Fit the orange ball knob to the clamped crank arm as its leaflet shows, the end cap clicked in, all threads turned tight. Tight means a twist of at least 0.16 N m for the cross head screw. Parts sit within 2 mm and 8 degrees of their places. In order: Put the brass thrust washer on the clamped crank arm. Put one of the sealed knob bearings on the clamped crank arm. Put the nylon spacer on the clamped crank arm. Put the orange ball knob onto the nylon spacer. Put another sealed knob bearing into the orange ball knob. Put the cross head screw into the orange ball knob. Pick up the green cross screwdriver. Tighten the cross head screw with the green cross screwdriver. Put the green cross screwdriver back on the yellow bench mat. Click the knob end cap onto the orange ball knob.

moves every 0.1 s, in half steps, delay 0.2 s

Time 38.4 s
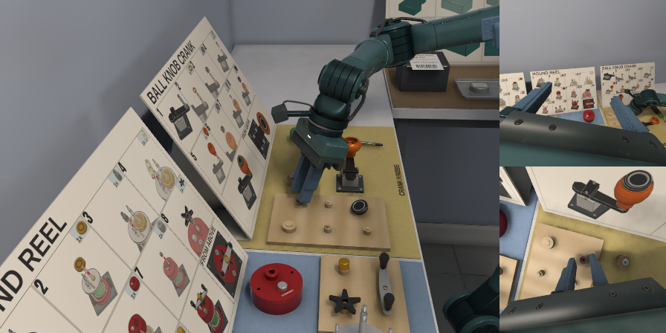C532 R515632435468594489466500594024e570586506 L548536358407525527533524591110e626579302

R497506500
hold
hold
R500500500500500500497
hold
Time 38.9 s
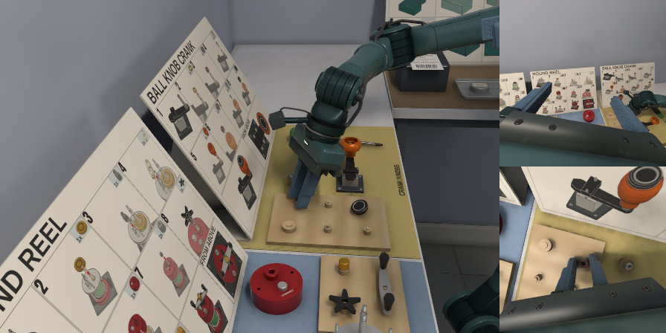C532 R514634434468594489466500594024e570587506 L548536358407525527533524591110e626579302

R500500500500500500497
hold
R500500500500500500497
hold
R500500500500500500497
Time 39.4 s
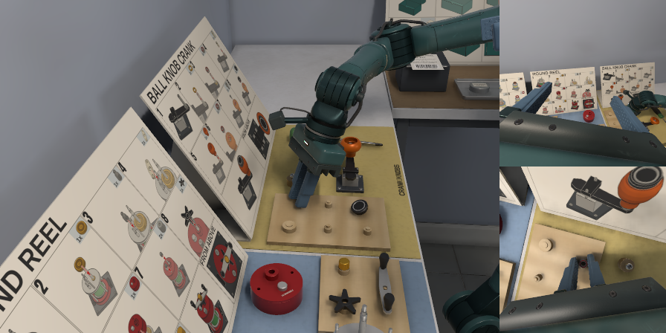C532 R514634434468594489466500594015e570587506 L549536358407525527533524591110e626579302

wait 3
R505474504500504500500
R512448511500506500500
R532438531498508501500
R556446551500510500500
R570452565500512500500
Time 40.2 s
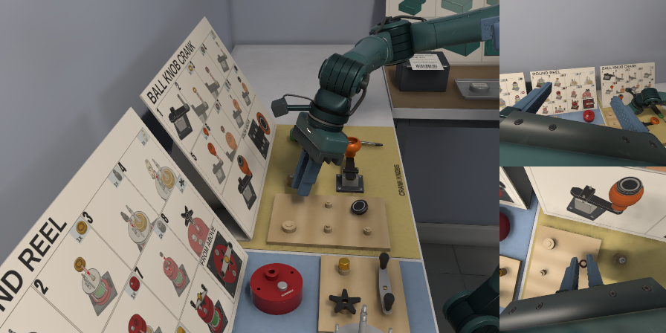C532 R516627436468594489469500595015e570585507 L548536358407525527533524591110e626579302

R575460569500512497500
R578470572500512497500
R577480571500512497500
R569494564502510499500
R560506554502508499500
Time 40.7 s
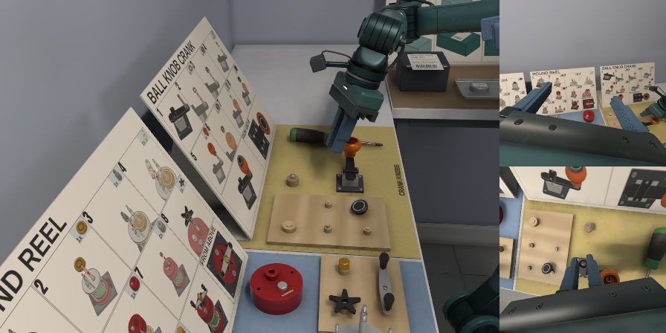C532 R534616453467594492479501598015e579580524 L548536358407525527533524591110e626579302

R545512539499506498500
R532510529499504498500
R520508518
R509504509502502499500
R502502503
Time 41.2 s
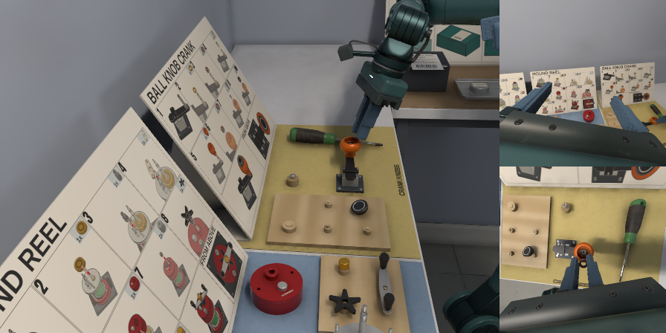C532 R547618465466594494485501599015e591578537 L549536358407525527533524591110e626579302

hold
hold
R486500498
R472502495
R472502495
R478502496
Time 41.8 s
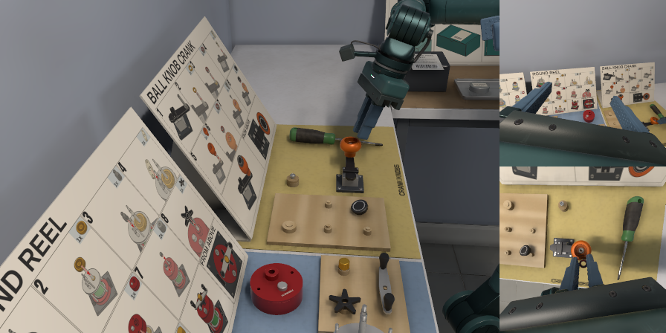C532 R547618465467594495486500599015e591578538 L549536358407525527533524591110e626579302

R486504498
R494508499
R500508500
R500506500
R500504500
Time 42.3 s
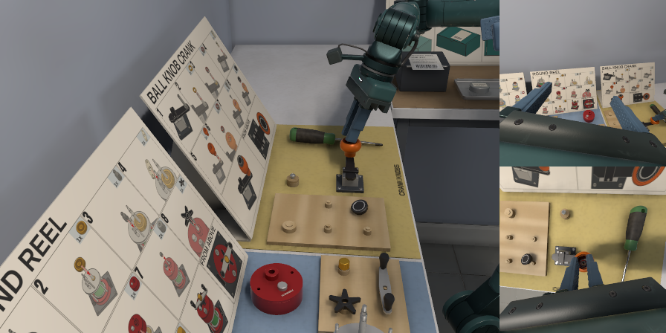C532 R542619464467594495486500599015e589579536 L548536358407525527533524591110e626579302

hold
hold
R500504500500500500509
hold
hold
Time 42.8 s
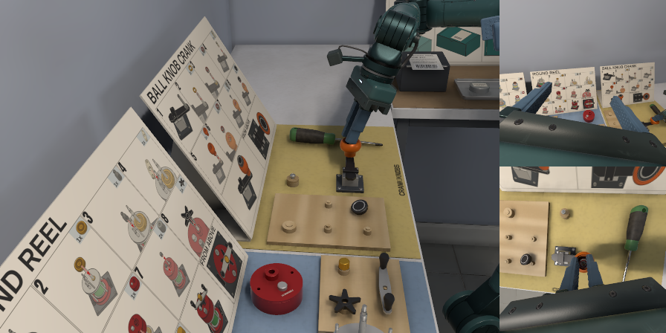C532 R542620464467594495486500599015e589579536 L549536358407525527533524591110e626579302

hold
hold
hold
R493486497500498500497
R480472492e484488487
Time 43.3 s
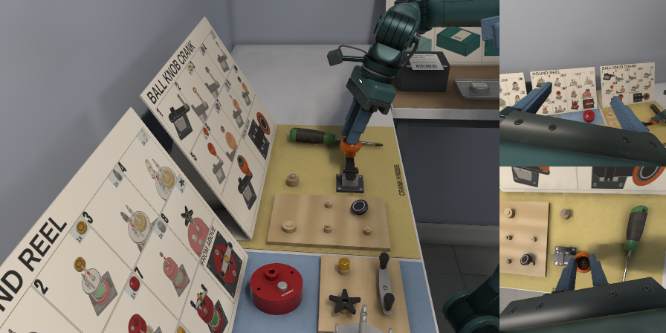C532 R542619464466594495486500599024e589579536 L549536358407525527533524591110e626579302

R450482481500498500500e470492475 L500500500
R425506470499496498500
R413522466
R415526467500496500500
R430528473
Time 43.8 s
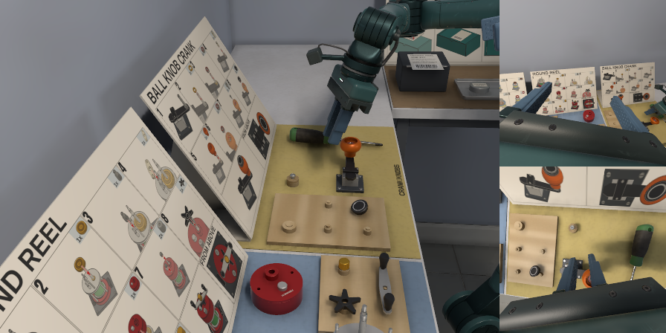C532 R530618460467594494483501599021e583579531 L549536358407525527533524591110e626579302

R443530479
R464528486500498503500
R478524493
R490516497
R496510498500500500500
